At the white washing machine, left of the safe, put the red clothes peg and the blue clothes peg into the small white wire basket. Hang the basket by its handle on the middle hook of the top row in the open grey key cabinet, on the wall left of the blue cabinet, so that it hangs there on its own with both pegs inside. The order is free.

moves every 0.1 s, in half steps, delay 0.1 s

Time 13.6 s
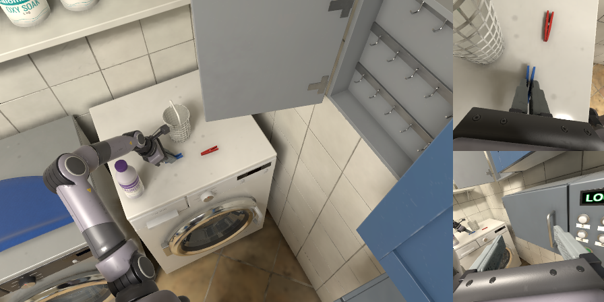C557 R555717194533506594594505467094e509780147 L442779416542588521544501410011e396686351

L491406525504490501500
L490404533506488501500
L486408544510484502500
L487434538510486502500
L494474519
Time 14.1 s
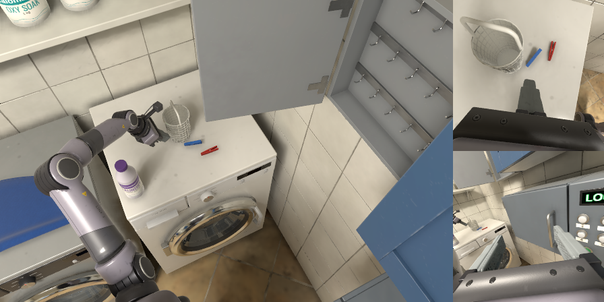C557 R555717194533506594594505467094e509780147 L439752426537587532555508417000e399674344

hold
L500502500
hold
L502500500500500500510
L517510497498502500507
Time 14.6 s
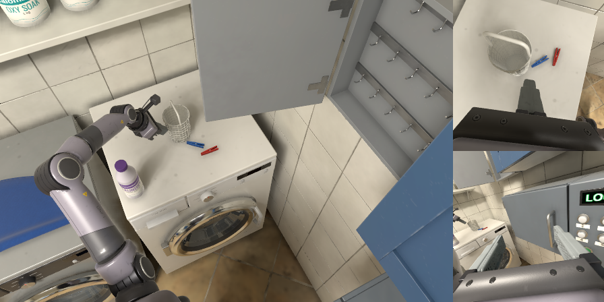C557 R555717194533506594594505467094e509780147 L438751427537587534556509417000e400674344

L536524492498504500513
L555538486498508500500
L573548481496510499521
L583554481494510499500
L586558483494510499521
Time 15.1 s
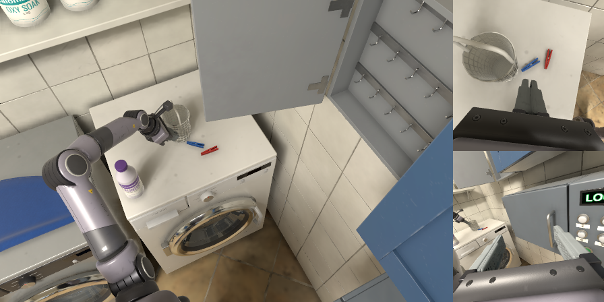C557 R555717194533506594594505467094e509780147 L450758424539587530551506414004e403676349

L584560495494512499500
L580562508494514499500
L569562521496512497500
L556560527496510497500
L533552520
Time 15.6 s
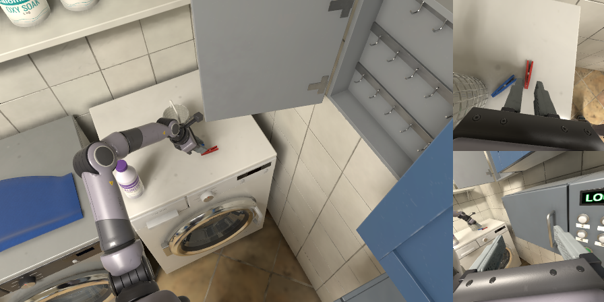C557 R555717194533506594594505467094e509780147 L471775424542588521542501409025e414688361

L512542510
L504520503
hold
L500500500
hold
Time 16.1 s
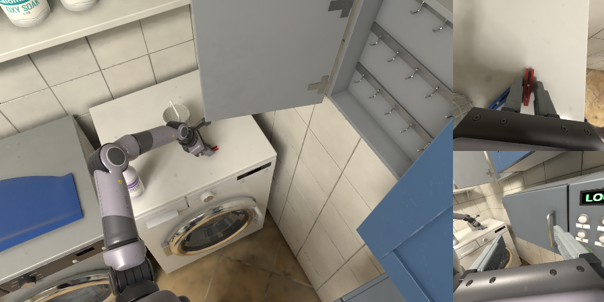C557 R555717194533506594594505467094e509780147 L475784427543588519540500408025e417697366

L500500500500500500475
hold
hold
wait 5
L500498500
L498482502
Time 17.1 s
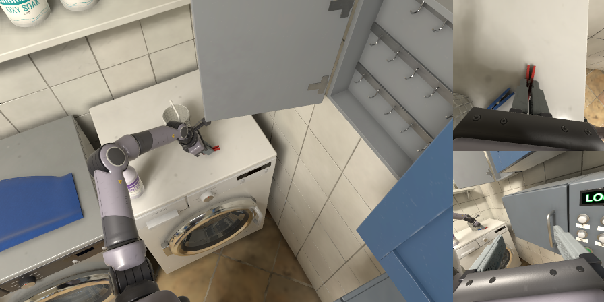C557 R555717194533506594594505467094e509780147 L475784427543588519540500408010e417697366

L496462501
L485438503502498500500
L470424507502494500500
L459416511504490501500
L453414514506488503500
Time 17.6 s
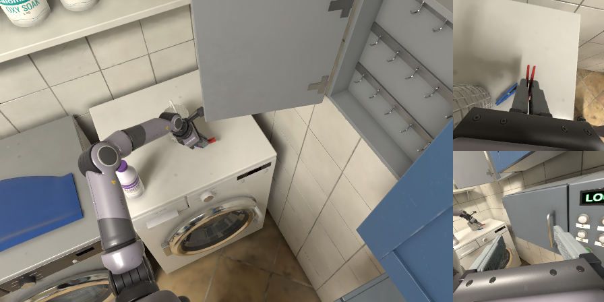C557 R555717194533506594594505467094e510780147 L471769428542588522543502410010e414690362

L451412513506488503500e488446463
L451412513506490501500e490452466
L448414515506490501500
L446420517506488503500
L433434520508484503500
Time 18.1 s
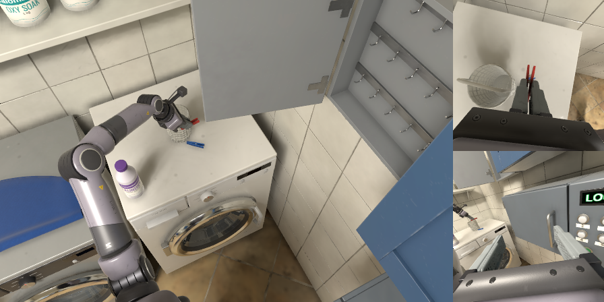C557 R555717194533506594594505467094e510780147 L456744433537587532553508416010e409675351

L421452522510480502500
L414480525510480502500
L420504524508482503500
L440518519506486503500
L461518513506490501500
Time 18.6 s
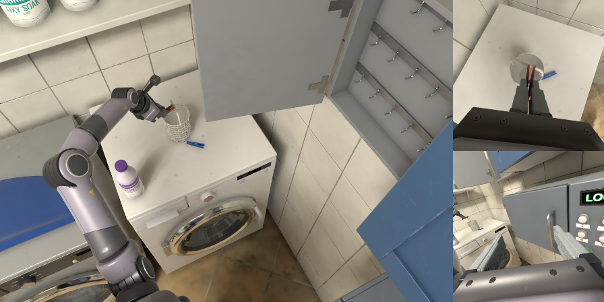C557 R555717194533506594594505467094e509780147 L436739439530585544566515426010e404673346

L480510507
hold
hold
hold
L499510504497506504500
L501522508495512507500
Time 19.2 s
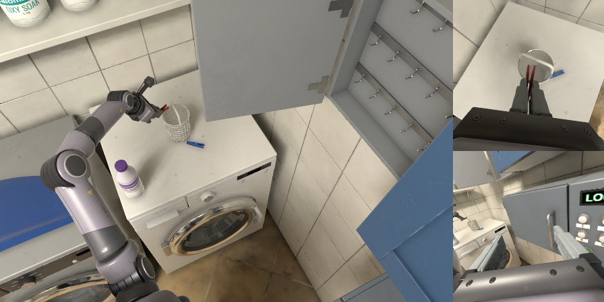C557 R555717194533506594594505467094e510780147 L433741440528584546567517428010e403674346

L505534515494514509500
L511536518497514508500
L521532520
L527526521500504498500
L527520519503502494500
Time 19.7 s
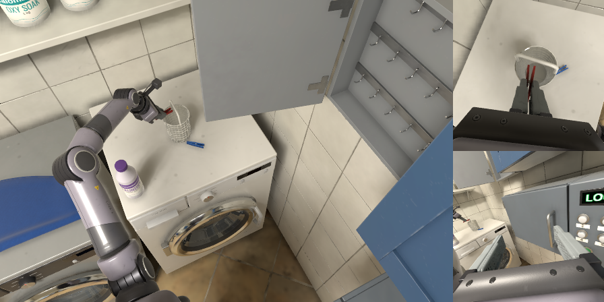C557 R555717194533506594594505467094e509780147 L436748444528588540558517420010e406680353

L523514516505502493500
L518508513507500493500
L516508511505500493500
L513516508
L511524508500500500500
